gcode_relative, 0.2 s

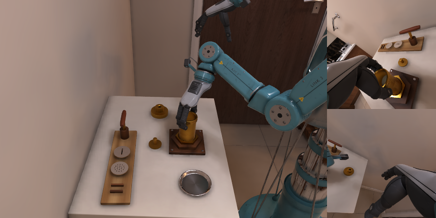R 468 -67 290, 0 0 -100, 100 0 0, 96, tips 15 -13 123, 21 106 124, 4 106 125. L 445 201 99, 0 0 -100, -11 -99 0, 49, tips 16 -15 124, 24 -78 125, 6 -79 125. Base. Camera 208 888 657, 35 -74 -58, -90 -44 1

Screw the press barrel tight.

T2 G91 G1 X-0.7 Y0.0 Z-0.1 A-0.2 B-0.1 C0.3 S31.8
T2 M100 (thumb) 0.1 -11.2 -2.6
T2 M100 (index) -0.1 6.8 -1.2
T2 M100 (middle) 0.0 6.9 -1.2
